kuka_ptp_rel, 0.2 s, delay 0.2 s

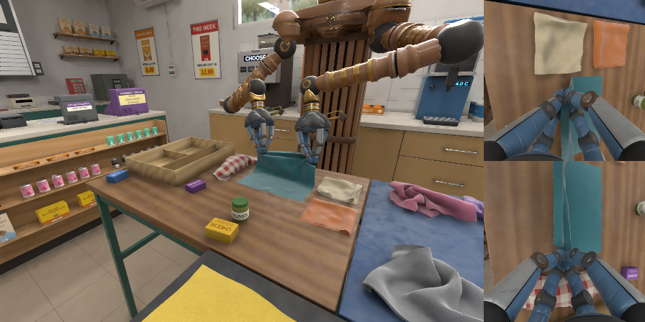R joints 68 46 -100 129 41 -84 102, 575 -112 97, 34 30 -89, 70 -71 3, 0, tips 0 -11 182, 11 0 181, 1 9 183, -10 -3 184. L joints 33 82 -113 124 51 -92 -37, 574 114 97, 35 23 -91, 63 66 41, 2, tips 0 10 181, 8 -3 183, -2 -12 183, -11 1 181. Torso joints 393. Base. Camera 1377 333 391, -77 -53 -36, -56 83 -2

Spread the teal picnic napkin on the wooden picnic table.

R: PTP_REL {A1 3.67, A2 -0.28, A3 -6.84, A4 2.45, A5 -6.68, A6 1.15, A7 1.74}
R: GRIP(0.0)
L: PTP_REL {A1 -0.12, A2 -1.61, A3 -3.46, A4 2.53, A5 -5.44, A6 -1.22, A7 3.91}
L: GRIP(0.0)
